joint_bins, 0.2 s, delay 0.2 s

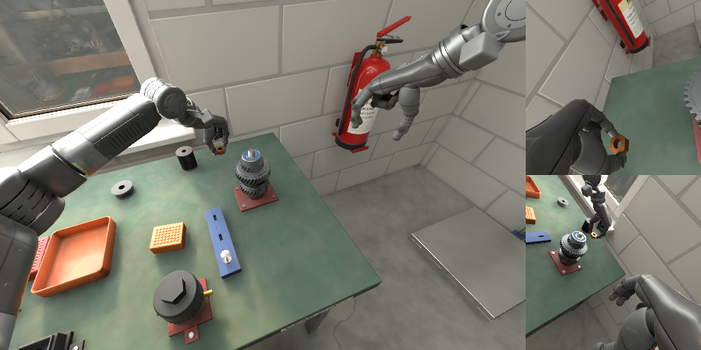R joints 116 39 -81 81 106 -73 -14, 602 -137 234, 0 0 -100, 54 84 0, 63, tips 15 7 124, 24 86 126, 6 86 126, -10 40 66, -21 39 59. L joints 93 44 -70 77 75 -64 8, 678 248 87, 0 0 -100, -92 40 0, 11, tips 15 -29 124, 16 -65 126, 6 -44 65, -9 -41 57, -21 -40 52. Torso joints 143. Base. Head 10 32. Camera 198 16 478, 69 15 -71, 17 -98 -4

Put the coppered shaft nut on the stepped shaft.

128 128 128 128 128 128 128 169 128 128 128 128 128 128 128 128 128 128 128 128 128 128 128 144 117 123 148 109 86 200 0 128 128 128 128 128 128 128 128 128 128 128 128 128 127 127 128 128 128 128 128 128
